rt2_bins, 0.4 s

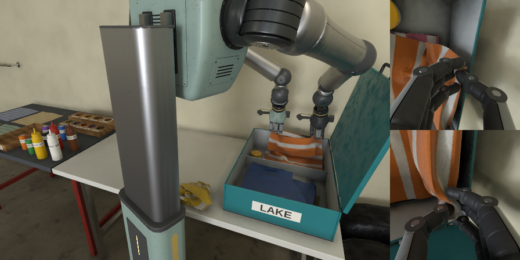R 737 -160 146, 40 8 -91, 81 43 39, 0, tips 0 -8 144, 23 -3 144, 0 7 150, -23 -7 143. L 656 11 149, 37 16 -91, 83 38 41, 0, tips 0 11 145, 23 4 144, 0 -7 149, -23 3 144. Base. Camera -406 -522 648, 62 67 -41, 73 -68 -1

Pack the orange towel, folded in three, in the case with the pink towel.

0 120 124 139 124 136 120 255 128 128 128 128 128 128 128 128 128 128 128 128 122 132 138 125 137 121 255 128 128 128 128 128 128 128 128 128 128 128 128 128 128 128
